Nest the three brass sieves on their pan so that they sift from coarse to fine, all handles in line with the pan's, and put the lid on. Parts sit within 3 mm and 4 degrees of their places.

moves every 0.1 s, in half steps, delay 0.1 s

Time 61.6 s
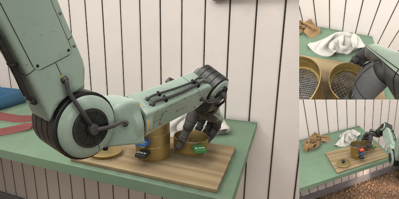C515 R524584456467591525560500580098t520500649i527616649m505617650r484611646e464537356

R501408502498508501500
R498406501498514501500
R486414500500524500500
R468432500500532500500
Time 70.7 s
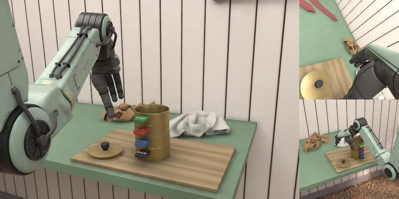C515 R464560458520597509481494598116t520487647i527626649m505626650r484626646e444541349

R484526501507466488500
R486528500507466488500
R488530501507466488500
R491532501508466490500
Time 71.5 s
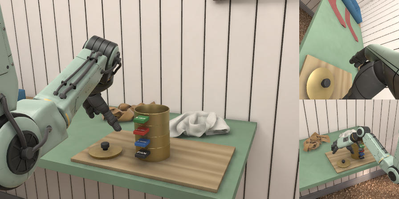C515 R459571458527591532434492575116t520487647i527626649m505626650r484626646e442542342

R498520501505488497500
hold
hold
R501502502
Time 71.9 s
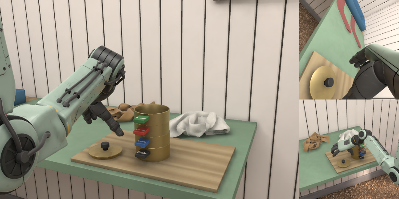C515 R459575458526588539427492568116t520487647i527626649m505626650r484626646e442542340

hold
hold
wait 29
R502510503t500507501i500494501m500497500r500498500
R502518503t500510501i500491501m500494500r500494500
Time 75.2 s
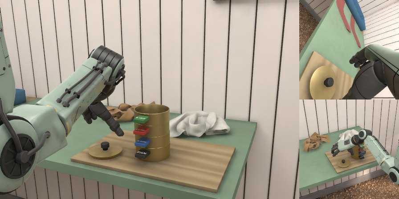C515 R459575458526588539427492568116t520487648i527626649m505626650r484626646e442542340

R501520502497498499500t500512501i500489501m500491500r500491499
R499520503t500511500i500490500m500490500r500490499
R499520503500500500500t500511500i500490500m500489500r500490500
R499520503t500511500i500489500m500489500r500490500
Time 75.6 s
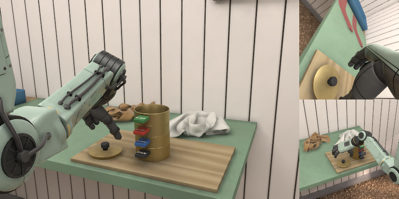C515 R459578458526589538427493568093t520502649i527612650m506615650r484615645e442542340

R500520500t500511500i500489500m500489500r500489500
R501520502t500511500i500489500m500489500r500489500
R501520502t500511500i500489500m500489500r500489500
R499520503t500510500i500489500m500489500r500489500
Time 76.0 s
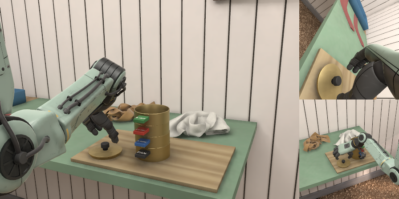C515 R459582458526589538427492568066t520515649i527598650m506601650r484602645e442542340

R499520503t500509500i500490500m500489500r500489500
R499520503t500506500i500495500m500494500r500490500
R500520500t500502500i500497500m500495500r500495500
R500520500t500498500m499500500r500497500
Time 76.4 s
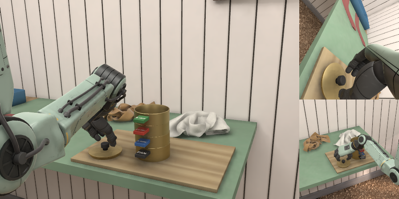C515 R459586458526589538427492568045t520525649i527587650m506590650r484589645e441542339

R499518503t500503500i500496500m500498500
R499518503t500501500i500499500m500499500
Rt500503500i500498500r500499500
R501506502t499500500i500501500m500498500
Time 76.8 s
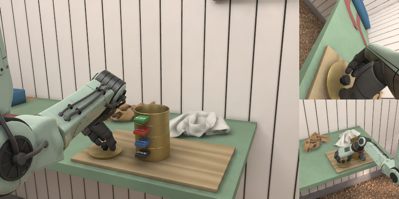C515 R459589458526589538427492568042t520526649i527585650m505588650r484587645e441542339

hold
hold
Rt500502500i500498500m500499500r500498500
Rt500506500i500494500m500496500r500495500
Rt500509500i500491500m500492500r500492500
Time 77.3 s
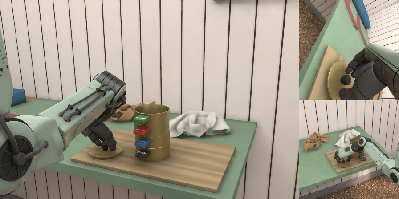C515 R459589458526589538427492568041t519526649i527585650m505586650r484586645e441542339

Rt500511500i500489500m500490500r500490500
Rt500507500i500494500m500489500r500493500
Rt500504500i500499500m500495500r500495500
Rt500501499i500497499m500501500r500495500
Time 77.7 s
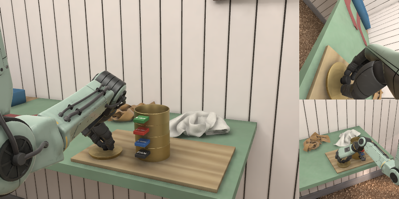C515 R459589458526589538427492568022t519536649i527576651m505576650r484576645e441542339

Rt501506498i500494498m500501499r500494500
Rt501510497i500491498m500499499
Rt502513497i500490498m500497499
hold
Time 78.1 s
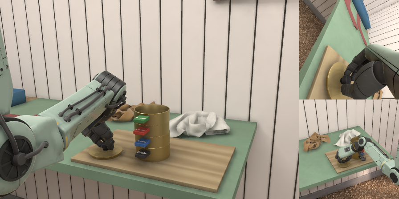C515 R459590458526589538427492568020t519537649i527576650m505575649r484570645e441542339

Rt501513497i500490497
Rm500499500
hold
hold
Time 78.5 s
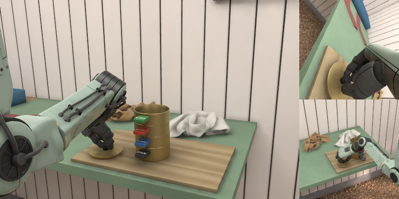C515 R459589458526589538427492568018t519538649i528576651m505572649r484569645e441542339

R499484503
R499462503
R502442503
R505426504t503511497i499489497
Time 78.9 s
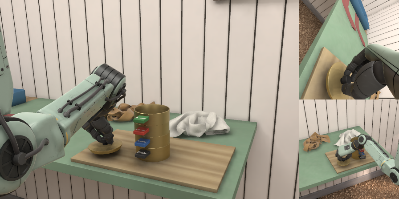C515 R459584458526589538427492568017t518538648i528576651m505572649r484569645e441542339

R509414503
R514410500
R522410500
R532412500
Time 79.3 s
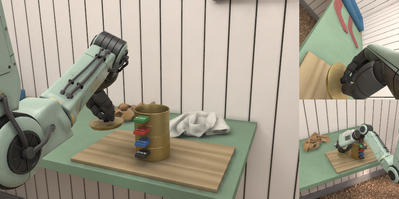C515 R462564458526589538427492568017t519538648i527576651m505572649r484569645e443542343

R549420498
R565434497
R582460496
R592486493
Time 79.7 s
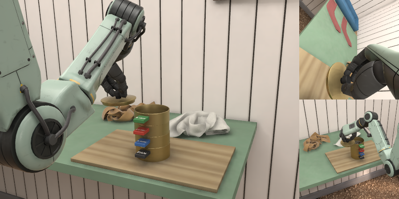C515 R473547457526589539427492567017t519538648i527576651m505572649r484569645e448541352

R589508493t504511497
R578518493
R557522495
R536518500
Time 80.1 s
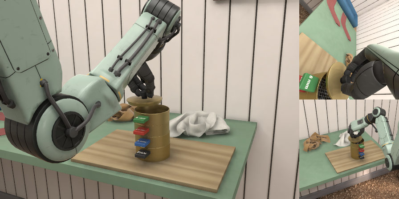C515 R492549455525589538427492567017t520538649i527576651m505572649r484569645e456539356

R516510502
hold
hold
hold
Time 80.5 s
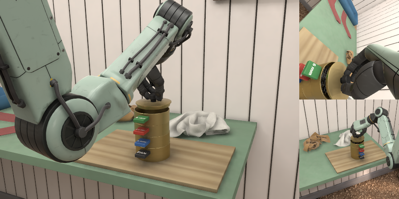C515 R497551454526589538427492568017t520538649i527576651m505572649r484569645e457539356

R494502502
hold
R503506501
R503508501501500502500
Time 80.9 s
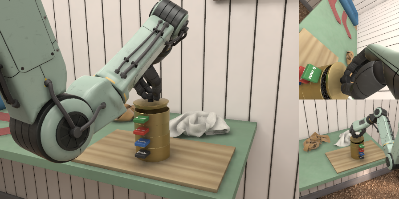C515 R495550454526589538427493568017t520538649i527576651m505572649r484569645e457539356

R503510501502500503500
R503512501502500503500
R498512501
R497510502
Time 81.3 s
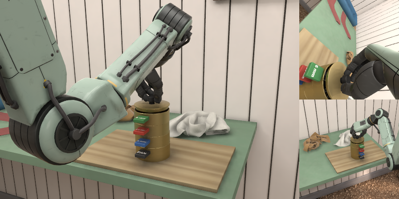C515 R496552454524589539427490567017t520538649i527576651m505572649r484569645e457539355

R497510502
R494510502
R496510501
R498510501
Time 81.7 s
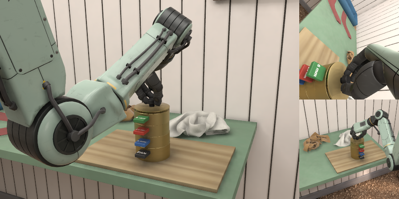C515 R496554454524589539427490567017t520538649i527576651m505572649r484569645e456539354

R498510501
R498506501
hold
hold
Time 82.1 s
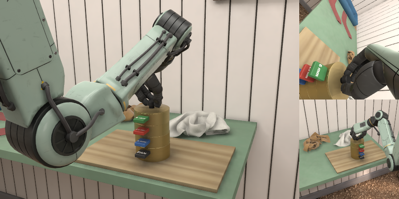C515 R496555454524589540427490567017t520538649i527576651m505572649r484569645e455539354

Rt501508498i500491498
R498502501t500503499i500497499
R499500503t500499500i500501500
R499498503m500501500r500501500
R498496501t500499500i500501500m500502500r500502500
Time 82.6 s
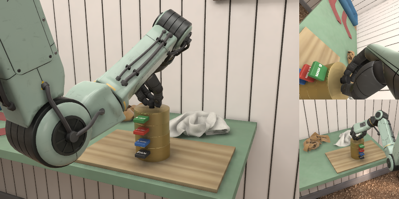C515 R496555454524589539427490567019t519537649i528578651m505572649r484569645e456539354

R498492501i500501500
R498480501t500497500i500503500m500504500r500504500
R496464498t500494500i500506499m500507500r500509500
R490452485t500491500i500508499m500511501r500514500
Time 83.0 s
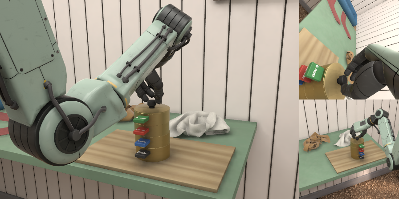C515 R496551454524589539427490567024t519535649i528580651m505575649r484573645e456539355

R483446468t500489500i500509499m500512501r500515500
R477452455t500489500i500509500m500512501r500512500
R475464452t500488500i500510500m500512500r500512500
R478476460t500488500i500510500m500512500r500512500
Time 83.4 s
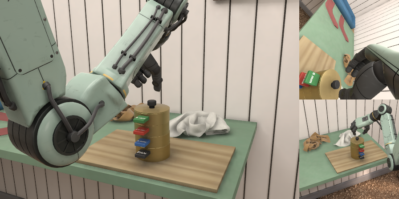C515 R492540446525588540427490567049t519523649i528590650m505590650r484589645e456539354

R483484471t500488500i500511500m500512500r500512500
R491494487t500489500i500511500m500511500r500512500
R496500498t500489500i500511500m500511500r500511500
Rt500489500i500511500m500511500r500511500
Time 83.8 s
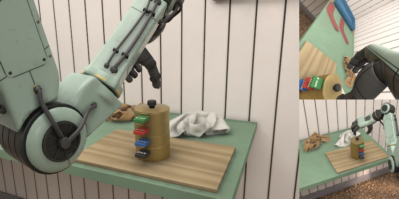C515 R490537440525588540427490567077t519508649i528604650m505604650r484605646e454540351

Rt500488500i500511500m500511500r500511500
Rt500488500i499510500m500511500r500511500
Rt500489499m500511500r500510500
R496502501t501492499i500504500m500509500r500509500
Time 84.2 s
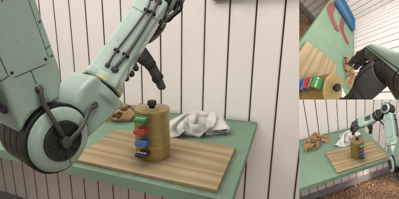C515 R490537440524589539427490567106t519493649i527618650m505618650r484619646e454540351

Ri500506499m500506500r500506500
Rt500498499
hold
hold
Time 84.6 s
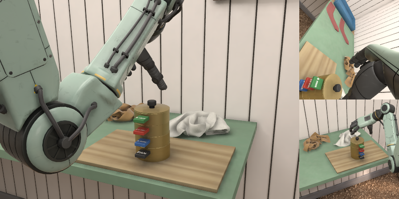C515 R489537440524589539427490567116t520488648i527625649m505626650r484626646e454540351

Rt500499500
hold
hold
hold
